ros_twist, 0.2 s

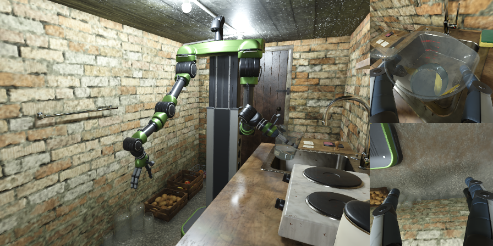R 600 -221 803, 0 0 -100, 100 0 0, 126, tips 0 -75 146, 12 74 147, -12 74 147. L 312 477 1059, -60 67 -44, 80 52 -30, 117, tips 0 68 147, 12 -67 148, -12 -65 147. Camera 1546 558 1326, -87 -47 -16, -47 88 -1

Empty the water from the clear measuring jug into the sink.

right_twist: {linear: {x: 0.000, y: 0.000, z: 0.000}, angular: {x: 0.00, y: 0.00, z: 0.00}}
right_gripper: {position: 0.126}
right_thumb: {thumb_x: 0.000, thumb_y: 0.000, thumb_z: 0.000}
right_index: {index_x: 0.000, index_y: 0.000, index_z: 0.000}
right_middle: {middle_x: 0.000, middle_y: 0.000, middle_z: 0.000}
left_twist: {linear: {x: -0.214, y: 0.085, z: 0.004}, angular: {x: -0.10, y: 0.15, z: 0.19}}
left_gripper: {position: 0.102}
left_thumb: {thumb_x: 0.000, thumb_y: 0.000, thumb_z: 0.000}
left_index: {index_x: 0.000, index_y: 0.000, index_z: 0.000}
left_middle: {middle_x: 0.000, middle_y: 0.000, middle_z: 0.000}
